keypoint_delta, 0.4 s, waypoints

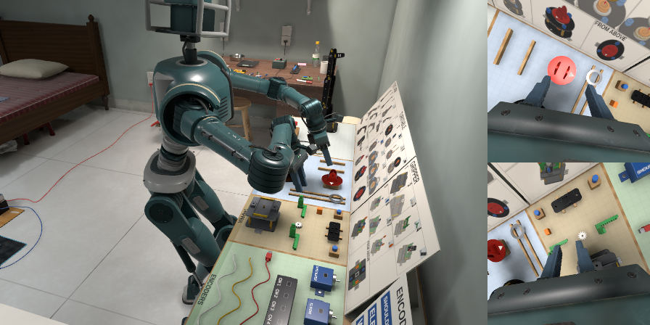R 196 624 967, 33 93 -13, -51 6 -86, 27. L 327 634 1178, 39 92 -3, -6 0 -100, 65. Base. Camera 1547, 1 49 87, 100 -2 0

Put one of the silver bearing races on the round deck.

R475492411503498501517494495 L531540427485500488511500484 B500500500
